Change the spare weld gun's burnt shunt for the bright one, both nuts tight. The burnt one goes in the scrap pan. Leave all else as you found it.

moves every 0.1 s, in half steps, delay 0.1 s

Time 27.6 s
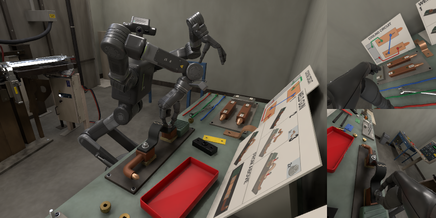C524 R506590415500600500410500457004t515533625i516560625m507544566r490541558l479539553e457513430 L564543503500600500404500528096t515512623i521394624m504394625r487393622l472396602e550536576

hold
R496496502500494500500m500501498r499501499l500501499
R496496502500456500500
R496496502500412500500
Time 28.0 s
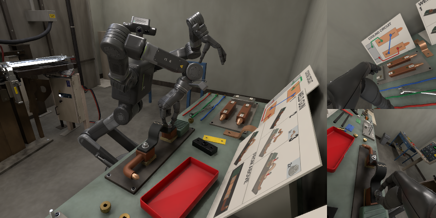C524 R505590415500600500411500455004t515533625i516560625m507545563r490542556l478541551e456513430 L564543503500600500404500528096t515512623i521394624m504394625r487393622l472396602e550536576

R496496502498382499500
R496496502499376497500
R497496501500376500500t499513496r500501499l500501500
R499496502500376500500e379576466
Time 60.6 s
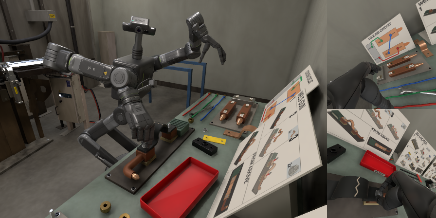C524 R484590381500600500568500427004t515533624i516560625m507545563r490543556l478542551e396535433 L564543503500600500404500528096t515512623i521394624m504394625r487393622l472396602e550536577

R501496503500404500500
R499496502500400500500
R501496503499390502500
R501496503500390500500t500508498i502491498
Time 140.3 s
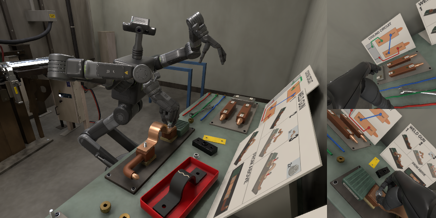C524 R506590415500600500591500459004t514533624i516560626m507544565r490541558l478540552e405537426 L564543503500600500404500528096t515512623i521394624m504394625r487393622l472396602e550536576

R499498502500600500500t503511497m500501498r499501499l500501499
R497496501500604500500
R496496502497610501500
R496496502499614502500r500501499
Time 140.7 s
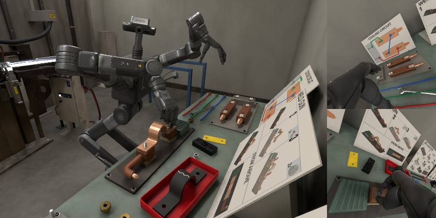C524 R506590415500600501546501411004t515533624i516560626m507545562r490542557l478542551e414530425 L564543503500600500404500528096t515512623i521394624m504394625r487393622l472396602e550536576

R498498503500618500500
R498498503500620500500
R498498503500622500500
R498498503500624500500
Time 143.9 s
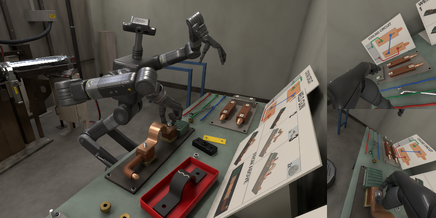C524 R506590415501600500583499556006t516532625i515562626m506543574r490540566l478539560e413557416 L564543502500600500404500528096t515512623i521394624m504394625r487393622l472396602e550536576

Rt499503499i500497499
R499498502497500501500t500508499i501494498r500500499l501500499
Rt501512497i502490496m500500497r500500497l501500497
Rt501513496i502487495
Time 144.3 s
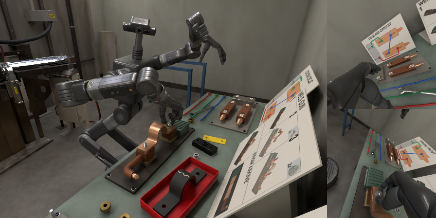C524 R506590415500600500582500558005t515532625i515560626m506544574r490540566l479539559e415558416 L564543503500600500404500528096t515512623i521394624m504394625r487393622l472396602e550536577

R499498502500514500500m500500497r500500497l501500497
R499496502500556500500m500500497r500500497
R497496501500594500500i502488496m500500497r500500497l500500498
R496496502498608499500m500500497r500500497l500500498
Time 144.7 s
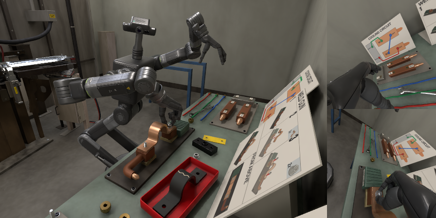C524 R506590415500600500596500530004t515533624i516560625m506544569r490540561l479539555e409553419 L564543503500600500404500528096t515512623i521394624m504394625r487393622l472396602e550536576

R497496501498602499500
R499498502500598500500t503512497m500500497r500501497l500501498
R499498502500598500500
R497498501498596499500m500500497l500501498
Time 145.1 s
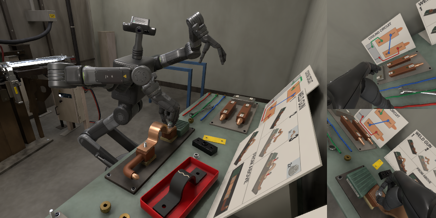C524 R506590415500600500596501471004t514533624i516560625m506544566r490540558l479540553e404544424 L564543503500600500404500528096t515512623i521394624m504394625r487393622l472396602e550536576

R497498501498598499500m500500497r499501498e539460494
R496498502500602500500
R498498503499602502500e579478472
R498498503499600502500t502511497m500501499r500502499l500501499
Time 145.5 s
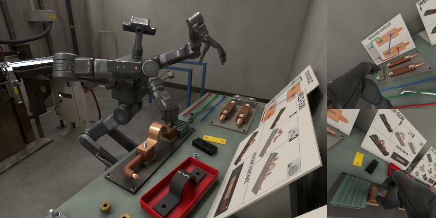C524 R506590415500600501559500419003t515534624i516561626m506544563r490541556l478541551e411536423 L564543503500600500404500528096t515512623i521394624m504394625r487393622l472396602e550536576

R496498502499598502500e596440497
R496498502500606500500
R496498502500616500500
R498498503500622500500
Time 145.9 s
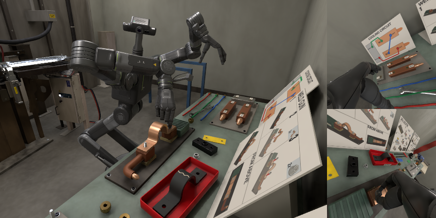C524 R506590415500600500494500400004t516533624i516560626m506545562r490543556l478542551e429526422 L564543503500600500404500528096t515512623i521394624m504394625r487393622l472396602e550536576

R498498503500622500500
R498498503500624500500
R498498503500614500500t501508498i501491498
R498498503500576500500t500502499i500498499
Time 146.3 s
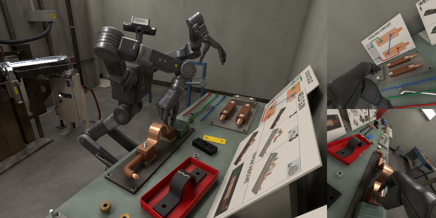C524 R506590415500600500423500437004t516533625i516560626m506545562r490543556l478542551e450516427 L564543503500600500404500528096t515512623i521394624m504394625r487393622l472396602e550536576

R498498503501536498500t501500500i500501500
Rt502499500i500501500
Rt502498500i500502500
Rt501498500i499502500
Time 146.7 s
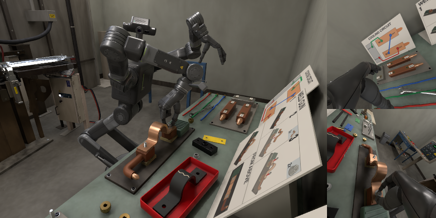C524 R506590415500600500409500458007t515531625i516562626m506545562r490543556l478542551e456515428 L564543503500600500404500528096t515512623i521394624m504394625r487393622l472396602e550536576

R499498502500490500500t500496500i499505500m500500502r500499502l500499501
R499498502500450500500i499505500m500499505r500498504l500498504
R498498503500408500500i499505500m500497506r500499503l501498506
R498498503500382500500t499499500m500499506r500499506l500500504
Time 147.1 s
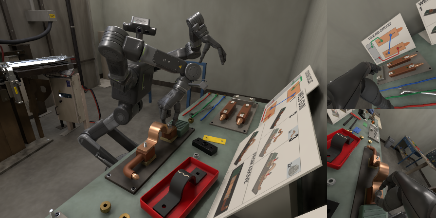C524 R506590415500600500419500441012t516527625i515566625m506544566r490541559l478540553e455515428 L564543503500600500404500528096t515512623i521394624m504394625r487393622l472396602e550536576

R496498502500376500500l501500502
R497498501500376500500m500501504r500500503l500500502
R499498502500378500500m500501503r500500502
R501498503498386499500m500500502r500500502l500500502e385586477
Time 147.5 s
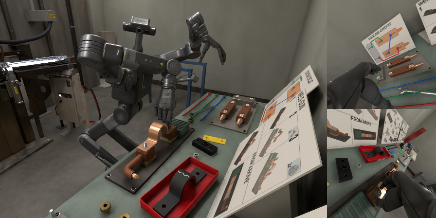C524 R505590415500600501489501401014t515527625i515568625m507543572r490541563l478540557e436522423 L564543503500600500404500528096t515512623i521394624m504394625r487393622l472396602e550536576

R501498506498394499500i500499500m500500502e396542508
R501498506498400499500r500499501e407508531
R498498503499400502500i500498500
R496498502500400500500r500500501l501499501
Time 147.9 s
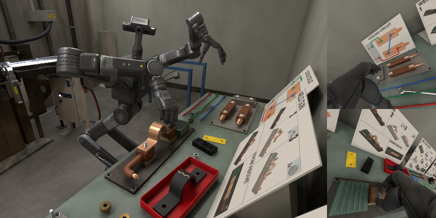C524 R506590416500600500557500418013t515527625i515568626m507543574r490540565l478540559e416531423 L564543503500600500404500528096t515512623i521394624m504394625r487393622l472396602e550536576

R497498501500402500500
R498496499499408497500e465548499
R498496499498406499500e483582478
R499496502500402500500e504600464
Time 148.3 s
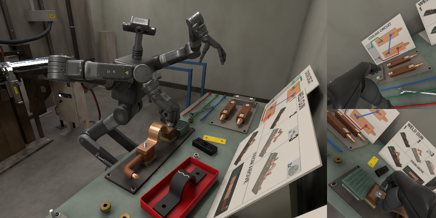C524 R506590415500600500595500468013t515527625i515567626m507543574r490540566l479539560e405538426 L564543503500600500404500528096t515512623i521394624m504394625r487393622l472396602e550536576

R501498503500396500500t500504500i500498500
R501498503500386500500t500506500i500499500
R499498502498390499500
R500498504498424499500t500505500
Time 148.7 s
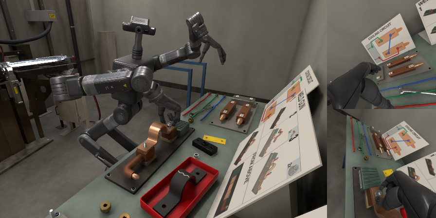C524 R506590415500600501593500537009t515531625i515566626m507543574r490540566l479539560e408554419 L564543503500600500404500528096t515512623i521394624m504394625r487393622l472396602e550536576

R499498502t500503499i501495499
Rt500507497i502491498m500500498r500500498l500501498
R499498502499500502500t500512496i502488497m500500497r500500497l501500497
Rm500500497r500500497l501500497
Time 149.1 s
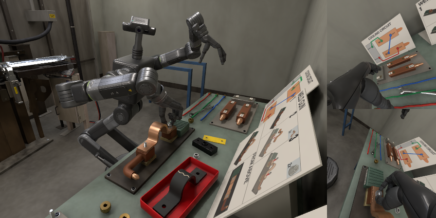C524 R506590415501600500582499558004t516533624i516561625m507543573r490540565l479539558e414558416 L564543503500600500404500528096t515512623i521394624m504394625r487393622l472396602e550536577

Rm500500497r500500497l501500497
Rm500500497r500500497
R499498502500526500500m500500497r500500497l500500498
R499498502500566500500m500500497r500500497l500500498
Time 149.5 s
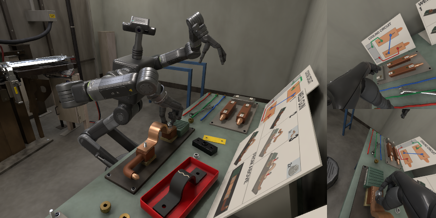C524 R506590415500600500582500557004t516533624i516560625m507544569r490540561l479539555e415558416 L564543503500600500404500528096t515512623i521394624m504394625r487393622l472396602e550536577

R499498502500596500500
R498498503498604499500t502511497m500500497r500501497l500501498e450454535
R499498502498604499500
R500498500498602499500t506511497m500500497
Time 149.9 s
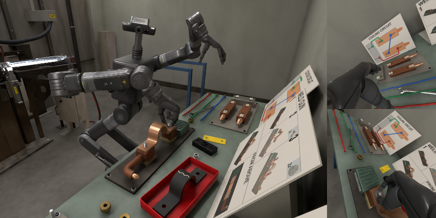C524 R506590416500600500600500500003t513533624i517560625m507544565r490541558l479540553e406551421 L564543503500600500404500528096t515512623i521394624m504394625r487393622l472396602e550536577

R499498497500600500500t503509497m500501498r499501499l500501499
R499498497500602500500e533492485
R498498496500600500500
R496498495498588499500t500507498r500501499l500501499
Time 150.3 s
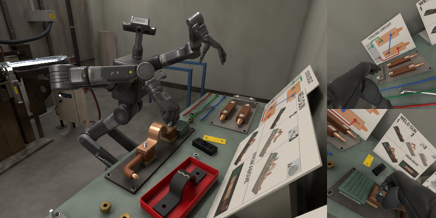C524 R506590416500600501579500439001t517536623i517560625m507545563r490542557l478541551e407545422 L564543503500600500404500528096t515512623i521394624m504394625r487393622l472396602e550536576

R496496495499572502500
R493498496498564503500
R492498495501554503500
R489500495501536503500e565592475
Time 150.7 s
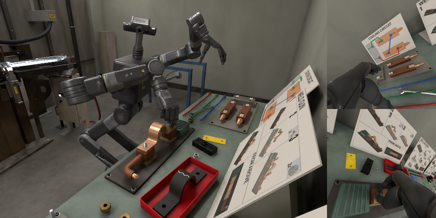C524 R507590416501600500543499410000t517536623i517558624m507545563r490542556l478542551e420555414 L564543503500600500404500528096t515512623i521394624m504394625r487393622l472396602e550536576

R488502500501520503500
R490502501500512504500
R493504503500510504500t496504499i499498499r500501500e519518496
R493504503501510506500t496502499m500500502r500500501l501499502e518504497
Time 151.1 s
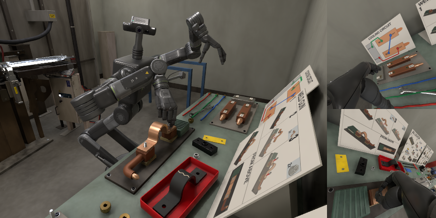C524 R506589415502600500530499405001t520536624i517559624m507545563r490542556l478542551e429568411 L564543503500600500404500528096t515512623i521394624m504394625r487393622l472396602e550536576

R492502502500512504500m500500503r500500502
R493502503501510503500e508490498
R495502504501510503500t496503499r500499502l500499502e504482498
R493500503501510503500e501478498
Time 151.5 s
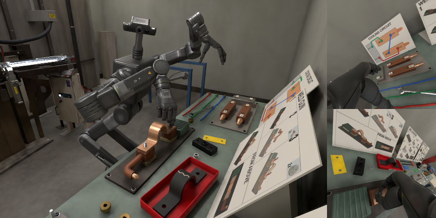C524 R507590415501600499523499403002t519535624i516560624m507544566r490542558l479541553e432569410 L564543503500600500404500528096t515512623i521394624m504394625r487393622l472396602e550536576

R492502502502512504500
R493504503502510504500e507492497
R495504504502510504500m500499501
R493502503501510503500
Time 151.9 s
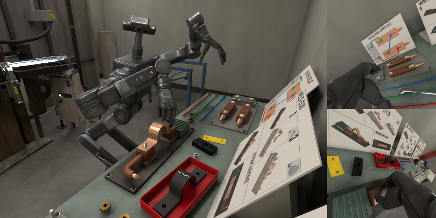C524 R507590415501600500516499401002t518535624i516560624m507544566r490541559l478540554e433566410 L564543503500600500404500528096t515512623i521394624m504394625r487393622l472396602e550536577

R493502503501512503500
R493502503501512503500
R493502503501512506500e504478500
R492502502501510506500
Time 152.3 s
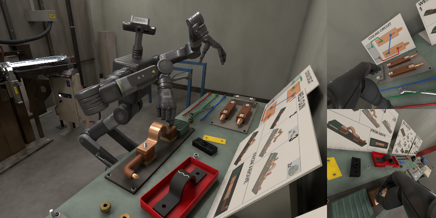C524 R507590415502600499508499400001t517535624i516560624m507544567r490541559l478540554e434562410 L564543503500600500404500528096t515512623i521394624m504394625r487393622l472396602e550536576

R492502502502510504500
R491502504501510503500
R492502502501512503500t498502500i500498500
R492502502501510503500t500501500i500499500
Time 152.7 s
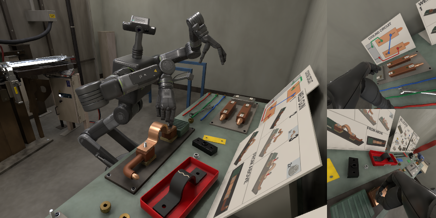C524 R507590415502600500502499400002t517535624i516560624m507544567r490541559l478540554e435559410 L564543503500600500404500528096t515512623i521394624m504394625r487393622l472396602e550536577

R492502502502508504500t500499500i500501500
Ri500502500
R492502505500502504500t500498500i500502500e500484504
Rt500498500i500502500
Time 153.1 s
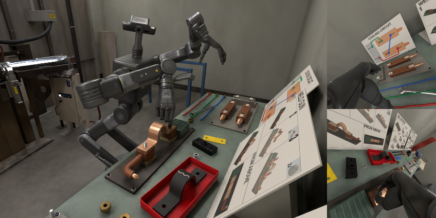C524 R506590415501600500497500400005t517532624i516562624m507544567r490541559l478540554e435556411 L564543503500600500404500528096t515512623i521394624m504394625r487393622l472396602e550536577

Rt499497500i499502500
Rt499498499
R499496502
Rt499497500i500501500m500500502r500500502l500500501
R499484502r500500503l501499503e501490503
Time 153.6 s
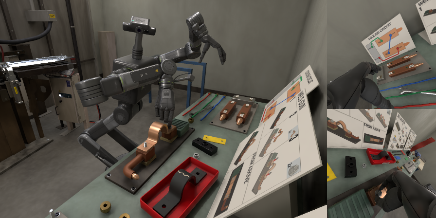C524 R506590415500600500497500400009t517529623i515565625m507544567r490541559l478540554e435554411 L564543503500600500404500528096t515512623i521394624m504394625r487393622l472396602e550536576

R498466503t499497501i500502501m500500502r500500503l501498503e497474505
R498452503i500502501m499500502l501499503e496464507
R498448503m499500502r500500502l500500502e497464508
R499462502t499499500i500501500m500500502r500500502e500472507
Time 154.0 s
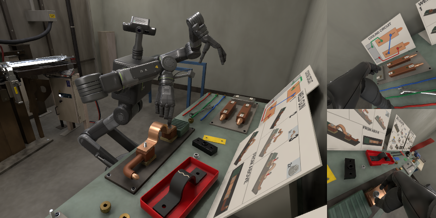C524 R506585415500600500497500400014t516526624i515567625m507543569r490541563l479539557e435550412 L564543503500600500404500528096t515512623i521394624m504394625r487393622l472396602e550536576

R499480502m500500502r500500502l500500502
Rm500500502
Rm500500502r500499501
Rm500500502r500499501
